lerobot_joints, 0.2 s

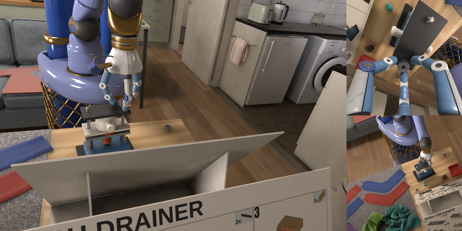R joints -17 23 -35 103 15 59 172, 488 -84 970, -1 0 -100, -96 28 1, 33, tips 0 -25 146, 21 12 147, -21 12 146. Torso joints 504. Base. Camera 980 -381 1285, -61 61 -52, 65 75 12
{"j1.pos": -17.1, "j2.pos": 23.1, "j3.pos": -35.2, "j4.pos": 103.5, "j5.pos": 15.2, "j6.pos": 58.8, "j7.pos": 172.2, "grip.pos": 23, "thumb_x.pos": 0.0, "thumb_y.pos": -24.6, "thumb_z.pos": 146.4, "index_x.pos": 21.3, "index_y.pos": 12.0, "index_z.pos": 146.5, "middle_x.pos": -21.0, "middle_y.pos": 11.8, "middle_z.pos": 146.3, "t1.pos": 503.5, "forward.pos": 0.0, "left.pos": 0.0, "turn_left.pos": 0.0}

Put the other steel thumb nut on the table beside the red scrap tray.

{"j1.pos": -24.2, "j2.pos": 25.4, "j3.pos": -44.7, "j4.pos": 103.3, "j5.pos": 20.0, "j6.pos": 59.8, "j7.pos": 172.7, "grip.pos": 17, "thumb_x.pos": 0.0, "thumb_y.pos": -19.6, "thumb_z.pos": 146.4, "index_x.pos": 17.3, "index_y.pos": 10.0, "index_z.pos": 146.5, "middle_x.pos": -17.0, "middle_y.pos": 9.8, "middle_z.pos": 146.3, "t1.pos": 504.0, "forward.pos": 0.2, "left.pos": 0.1, "turn_left.pos": 0.0}
